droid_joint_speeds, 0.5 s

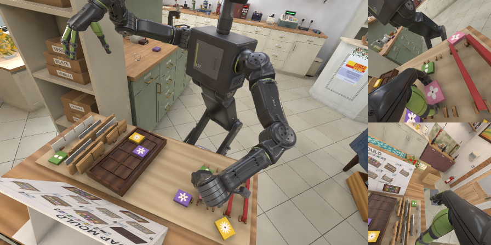R joints 101 22 -61 78 -118 102 -133, 579 -105 420, 0 0 -100, 100 0 0, 96, tips 15 -12 123, 21 106 124, 4 106 125, -13 107 122, -28 104 102. L joints 53 50 -57 64 98 -105 -124, 429 362 24, 0 0 -100, 70 71 0, 52, tips 15 -12 124, 24 -79 125, 6 -79 125, -9 -40 63, -21 -39 57. Torso joints 456. Base. Camera 763 527 647, -56 -53 -64, -74 67 10

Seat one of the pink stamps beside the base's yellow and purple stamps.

[0.00, 0.00, 0.00, 0.00, 0.00, 0.00, 0.00, 0.00, 0.000, 0.000, 0.000, 0.000, 0.000, 0.000, 0.000, 0.000, 0.000, 0.000, 0.000, 0.000, 0.000, 0.000, 0.000, -0.03, 0.05, 0.11, 0.51, 0.18, 0.36, 0.98, 0.62, 0.000, 0.000, 0.000, 0.000, 0.000, 0.000, 0.000, 0.000, 0.000, -0.002, 0.000, -0.008, 0.000, 0.000, -0.008, 0.000, 0.000, 0.000, 0.000]
